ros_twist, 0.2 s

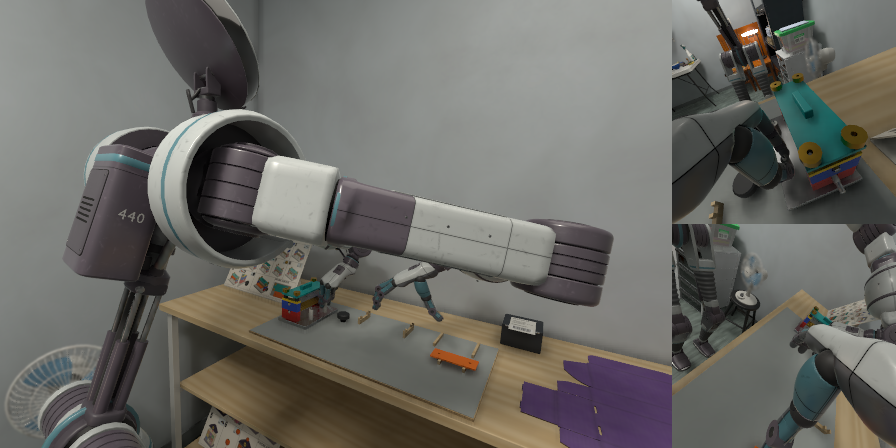R 616 -172 152, 0 0 -100, -33 94 0, 119, tips 21 -35 139, 30 150 140, 6 150 142. L 668 210 62, -2 26 -97, 99 16 2, 4, tips 22 -39 153, 25 -72 156, 9 -56 79. Camera -242 -659 550, 73 67 -14, 68 -73 4

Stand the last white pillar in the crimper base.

right_twist: {linear: {x: 0.098, y: -0.162, z: -0.105}, angular: {x: 0.01, y: 0.02, z: -0.22}}
right_gripper: {position: 0.119}
right_thumb: {thumb_x: 0.000, thumb_y: 0.024, thumb_z: 0.019}
right_index: {index_x: 0.000, index_y: -0.012, index_z: 0.011}
right_middle: {middle_x: 0.000, middle_y: -0.007, middle_z: 0.007}
left_twist: {linear: {x: 0.000, y: 0.000, z: 0.000}, angular: {x: 0.00, y: 0.00, z: 0.00}}
left_gripper: {position: 0.005}
left_thumb: {thumb_x: 0.003, thumb_y: 0.007, thumb_z: 0.001}
left_index: {index_x: -0.001, index_y: -0.005, index_z: 0.002}
left_middle: {middle_x: 0.000, middle_y: 0.000, middle_z: 0.000}
